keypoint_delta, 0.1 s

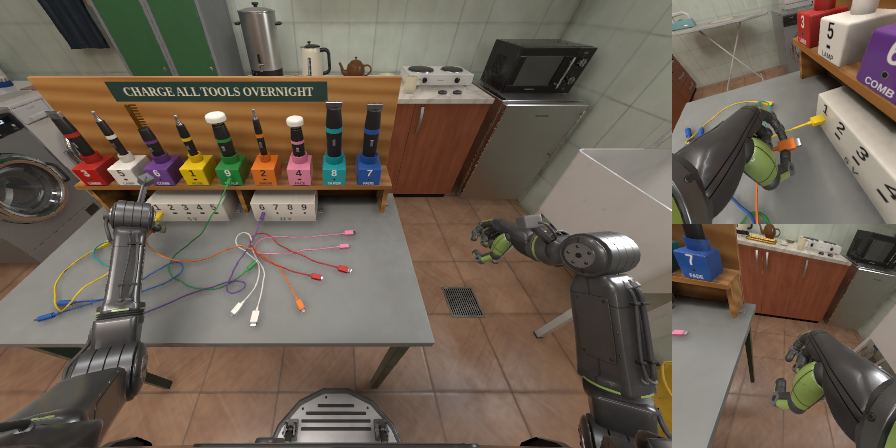R 338 443 346, -42 89 17, 28 -5 96, 17, tips 17 25 107, 17 69 107, 6 44 74, -10 40 66, -21 39 60. L -544 497 452, -3 88 47, 100 3 -1, 6, tips 17 -32 107, 21 -60 109, 7 -46 62, -10 -43 56, -22 -41 51. Base. Head 0 46. Camera 556, 0 72 70, 100 0 0

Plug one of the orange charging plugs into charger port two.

R500500500499500496501500505t500500500i500500500m500500499r500500500l500500499 L504520526492503493503503493t501489494i500514492m500500500r500500500l501500500 B500500500 E499500
